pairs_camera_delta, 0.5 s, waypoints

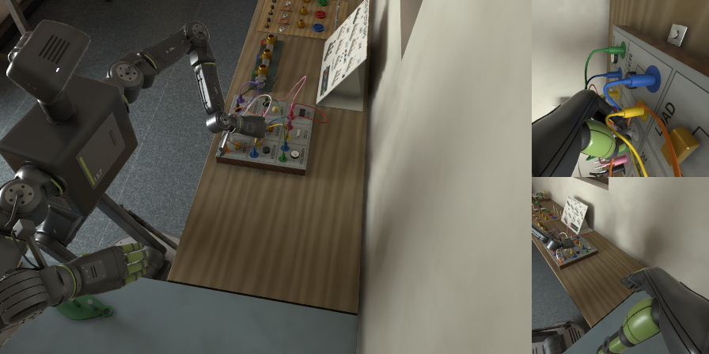R -311 163 853, -18 13 97, 94 -27 21, 96, tips 15 -12 123, 21 106 124, 4 106 125, -13 107 122, -28 104 102. L -24 -174 1584, 17 -15 97, -97 -22 14, 1, tips 15 -35 125, 18 -58 127, 7 -45 63, -10 -43 56, -22 -42 51. Base. Camera 1247, 2 -59 -81

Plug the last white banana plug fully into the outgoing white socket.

R: position x=+0 y=+0 z=+0 thumb thumb_x=+0 thumb_y=+0 thumb_z=+0 index index_x=+0 index_y=+0 index_z=+0 | L: position x=-2 y=+0 z=+3 rotation rx=-1.0 ry=-0.8 rz=+0.1 grip=-1 thumb thumb_x=+1 thumb_y=-15 thumb_z=-5 index index_x=+1 index_y=+17 index_z=-6 middle middle_x=+0 middle_y=+0 middle_z=+0 ring ring_x=+0 ring_y=+0 ring_z=+0 little little_x=+0 little_y=+0 little_z=+0 | base forward=+0 left=+0 turn_left=+0.0
